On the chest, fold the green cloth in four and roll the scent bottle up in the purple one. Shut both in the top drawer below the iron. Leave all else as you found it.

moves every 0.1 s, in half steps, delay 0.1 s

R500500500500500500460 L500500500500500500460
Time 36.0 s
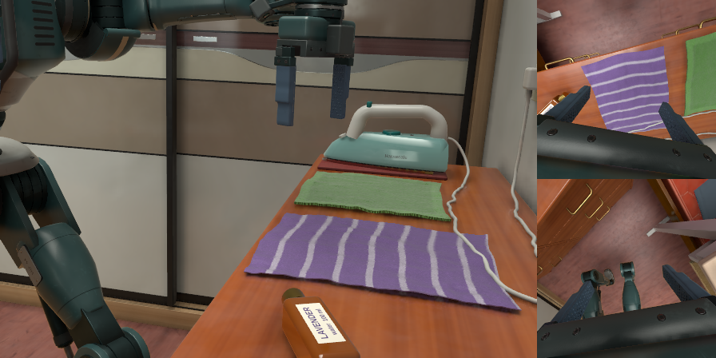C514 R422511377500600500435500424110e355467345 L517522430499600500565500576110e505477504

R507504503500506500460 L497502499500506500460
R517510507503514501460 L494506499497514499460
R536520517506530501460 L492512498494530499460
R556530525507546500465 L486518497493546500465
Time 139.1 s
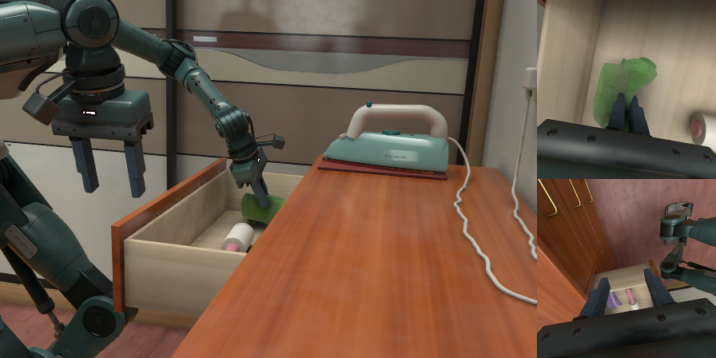C514 R454545418506597525403500524055e388509368 L505593564538589525477535409008e445510607

L490528458521500495532
L491522462518500497500
L492516471515500497500
L495508479
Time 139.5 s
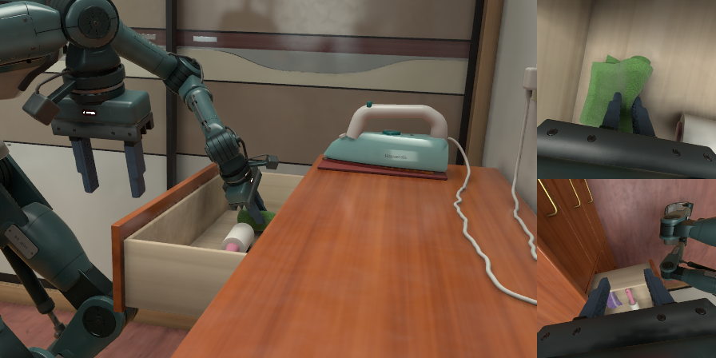C514 R454545418506597525403500524055e388509368 L502599556541583538479550416022e451519596

L496502488
L499498491
L497496492
L498488490496500501500
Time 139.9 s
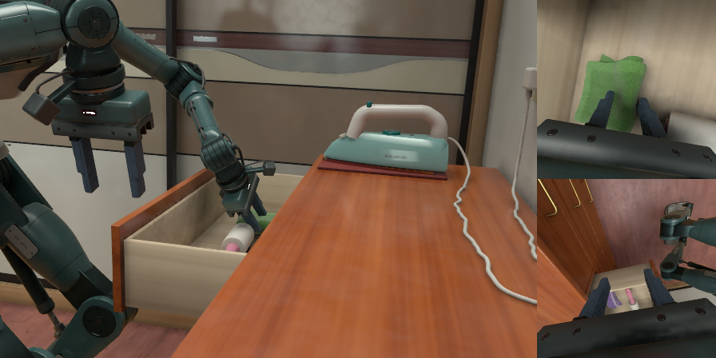C514 R454545418506597525403500524055e388509368 L502600552542581541479553418040e452521593

L495478489488500504500
L495460489477500506500
L492448488469500507500
L492436491466500507500
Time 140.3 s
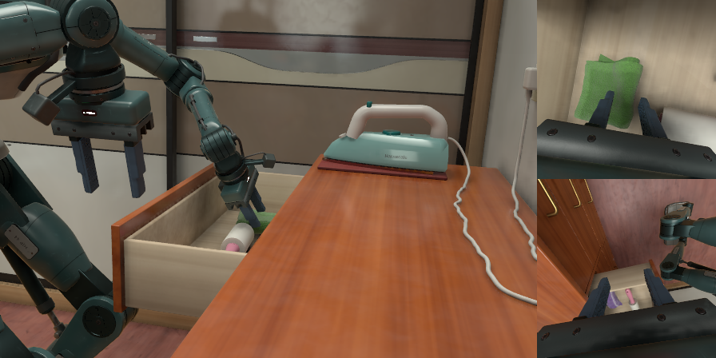C514 R454545418506597525403500524055e388509368 L501595550540585534478545413040e451519596

L489430498466500507500
L488422511469500507500
L489416522470500509500
L489412527471500508500
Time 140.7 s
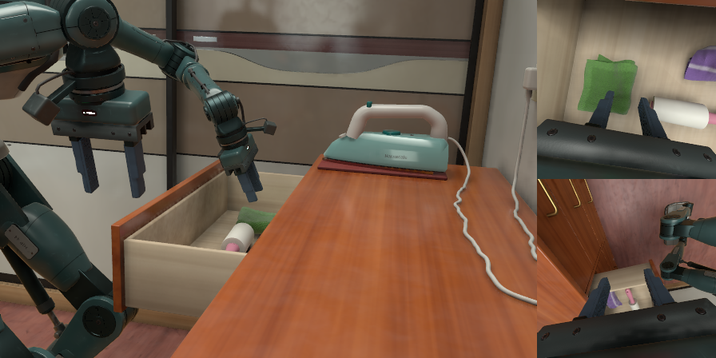C514 R454545418506597525403500524055e388509368 L498580550535593512477522405040e445508608

L488418528476502507500
L490438521482502505500
L493460515488500504500
L497482507
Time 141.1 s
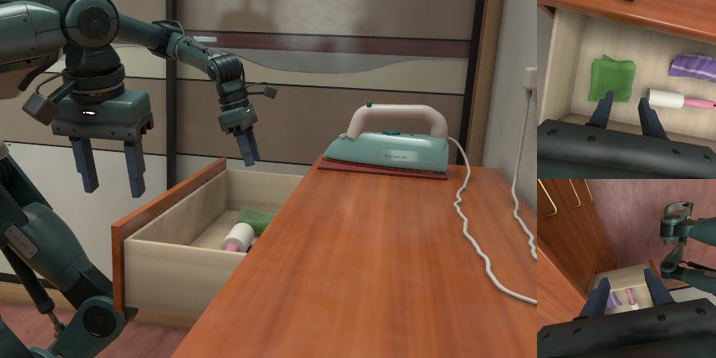C514 R454545418506597525403500524055e388509368 L496563555531595495476503403040e435496618

hold
L501500502500500500500
hold
L497500499500500500460
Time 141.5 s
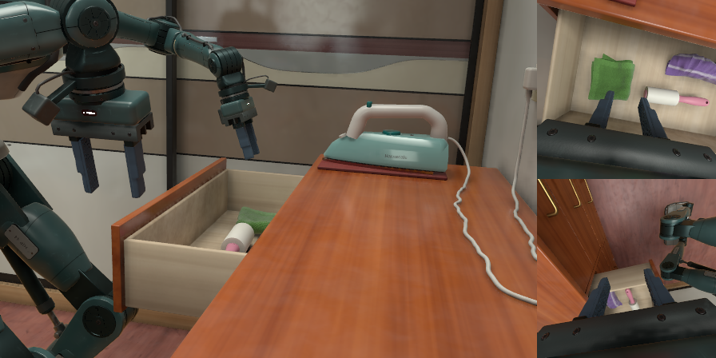C514 R454545418506597525403500524055e388509368 L496561556530595493476500403040e434495619

L486502500501500504500
L468504500504500512500
L442504501505500521500
L420504500506500530500
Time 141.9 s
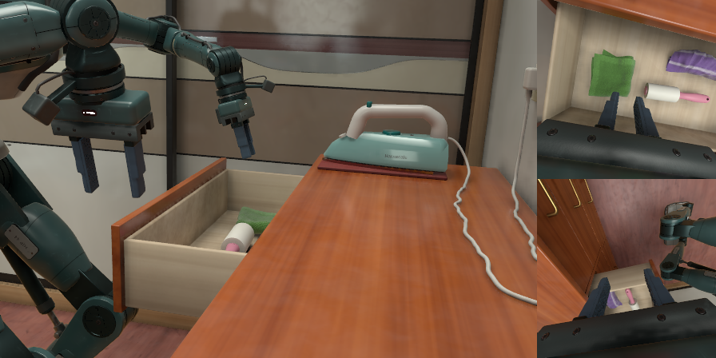C514 R454545418506597525403500524055e388509368 L493561556526596494476500403020e433494619

L403504501508500533500
L400504499509500535500
L398506500508498536500
L401508501508498536500
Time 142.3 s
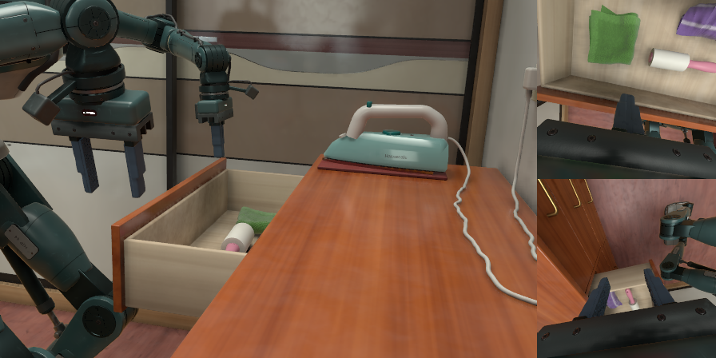C514 R454545418506597525403500524055e388509368 L474562557505600499476500403000e432493620

L415520500507500527500
L436534498503502515500
L463556499498500501500
L487568499498500490500
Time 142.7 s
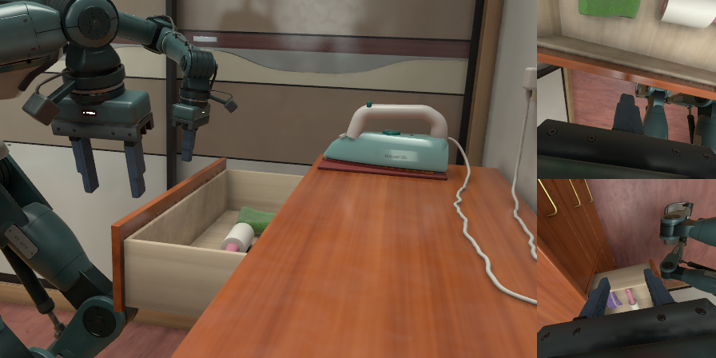C514 R454545418506597525403500524055e388509368 L456566557486599504476500403000e430494620

L508566497496500483500
L523548494495500482500
L543528492496500481500
L560514488495500479500
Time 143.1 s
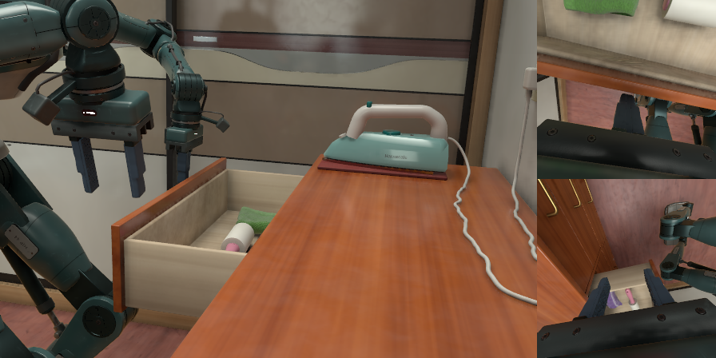C514 R454545418506597525403500524055e388509368 L457579556495600501476500403000e430497620

L575506482493500473500e518508490
L594506478493500469500
L601502477492500467500
L601500477492500467500
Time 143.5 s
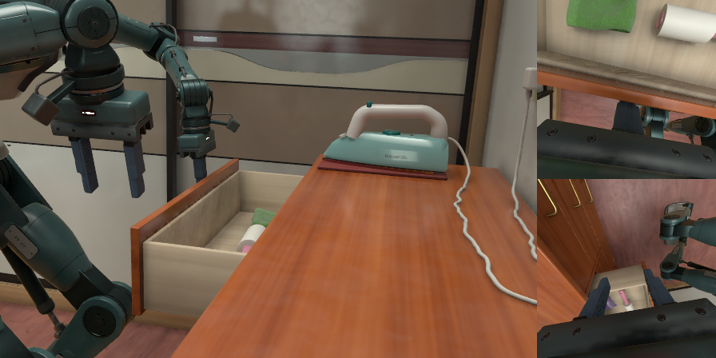C514 R454545418506597525403500524055e388510368 L470581553512599497476500403000e433499618

L601498477492500467500
L601498477492500467500
L601496477492502467500
L599494478493502469500
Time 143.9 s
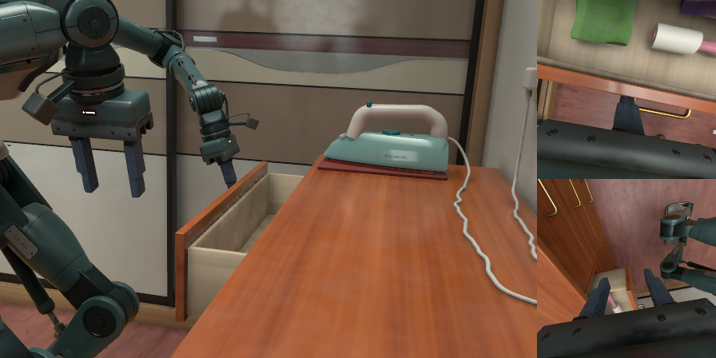C514 R454544418506597525403500524055e388510368 L489582549533594492477500403000e437503615

L596492477493500473500
L593492477495500479500
L586492480497500485500
L577492481498500490500
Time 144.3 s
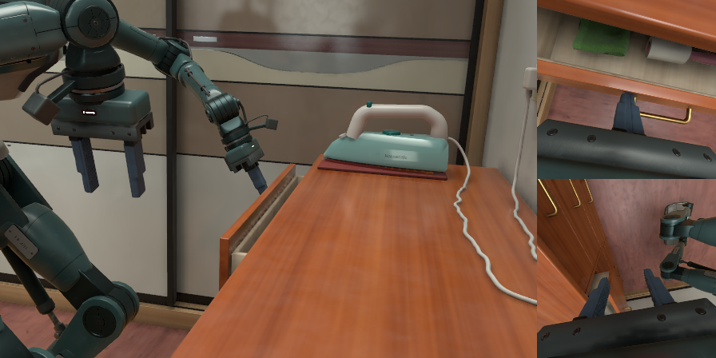C514 R454544418506597525403500524055e388510368 L507582544549587488476500403000e442508610

L565492484
L554490487
L544492489
L538492491
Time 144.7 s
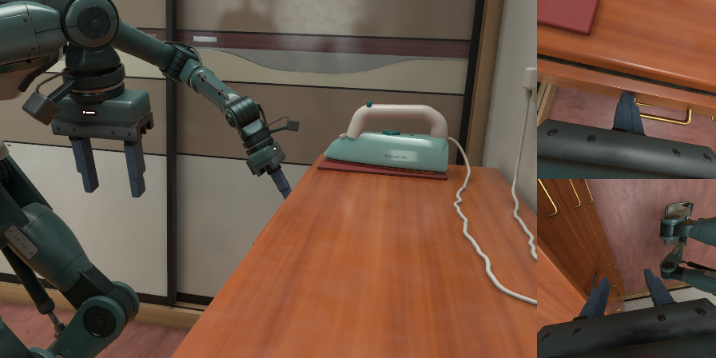C514 R454544418506597525403500524055e388509368 L519582541551585488476500403000e447511605

L531492493
L527492493
L521492495
L517492496
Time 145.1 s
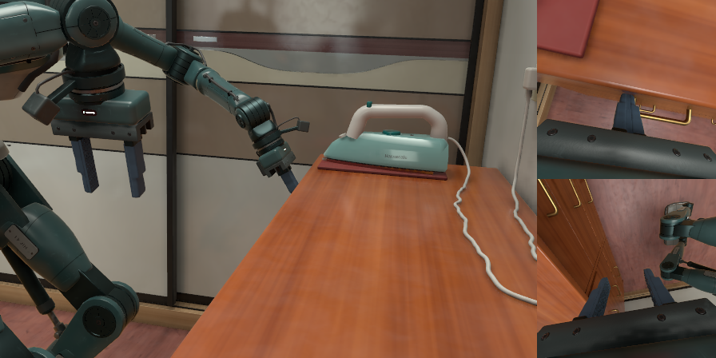C514 R454545418506597525403500524055e388510368 L524582540551585488476500403000e450512602

hold
hold
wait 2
L510492498
L512492496
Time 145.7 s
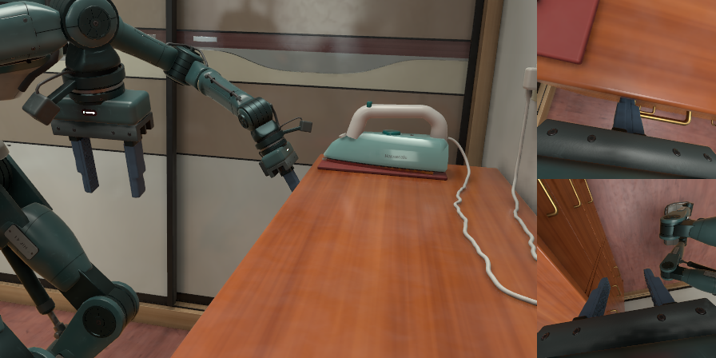C514 R454545418506597525403500524055e388510368 L525582540551585488476500403000e450512601

L512492496
L512492496
L514492495
hold
L517492496
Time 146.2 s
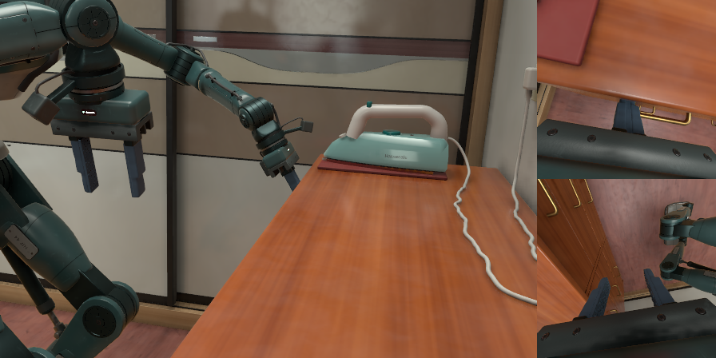C514 R454544418506597525403500524055e388509368 L526582539551585488476500403000e451512601

hold
L500502500500500500500
hold
hold
L502498499
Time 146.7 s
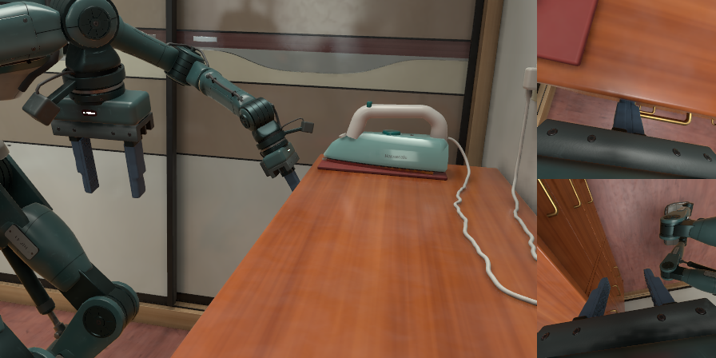C514 R454545418506597525403500524055e388510368 L526582539551585488476500403000e451512601

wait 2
L485498503500500500540
L466494507500500500540
L444486514500500500540
L433472515500500500540
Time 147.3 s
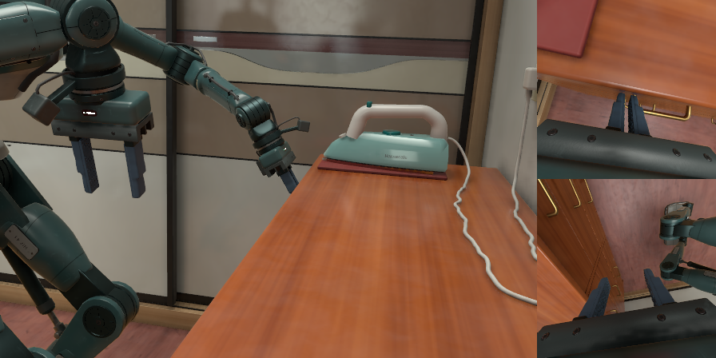C514 R454545418506597525403500524055e388510368 L523582540551585488476500403012e449512603

L429452517500500500534
L431438516
L444422514
L460416508
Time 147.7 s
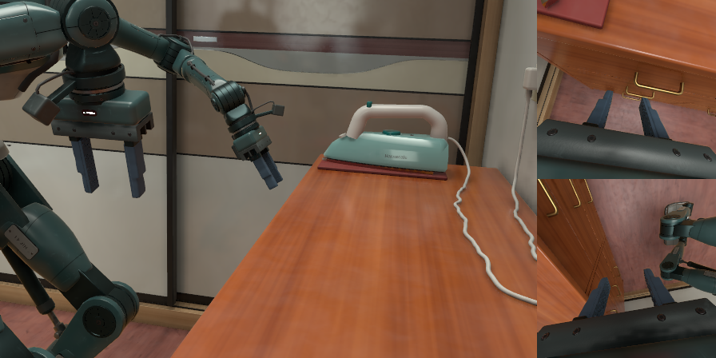C514 R454545418506597525403500524055e388510368 L508572544551585488476500403048e441505612

L475432505
L485454503
L494478502
L497494499
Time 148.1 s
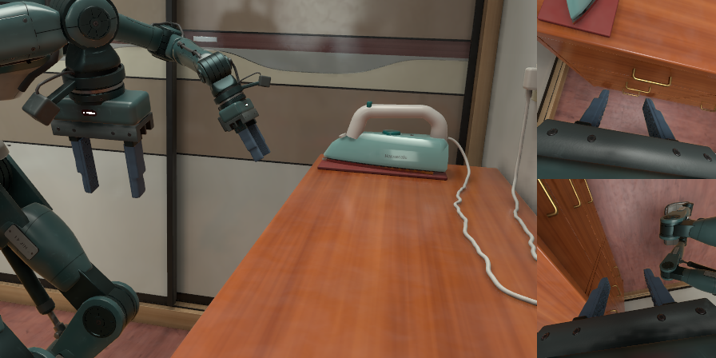C514 R454545418506597525403500524055e388510368 L502558545551585488476500403055e436498617

L500500500
hold
hold
hold
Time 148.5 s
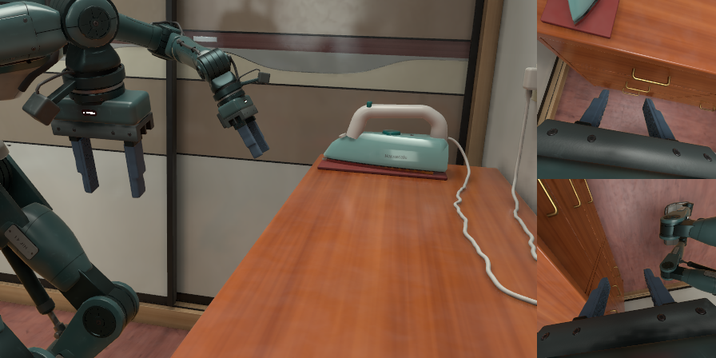C514 R454545418506597525403500524055e388510368 L502557545551585488476500403055e436498617

hold
hold
hold
hold
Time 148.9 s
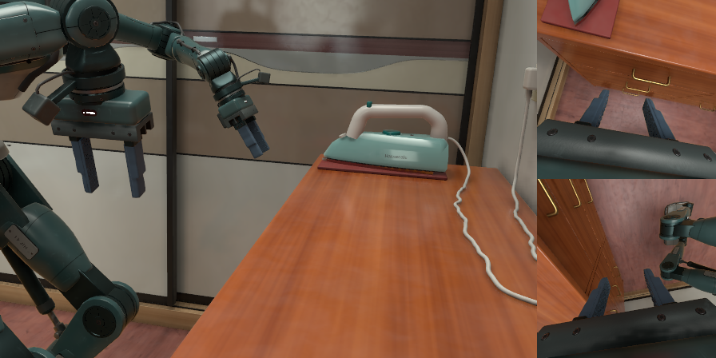C514 R454545418506597525403500524055e388510368 L502557545551585488476500403055e436498617

done
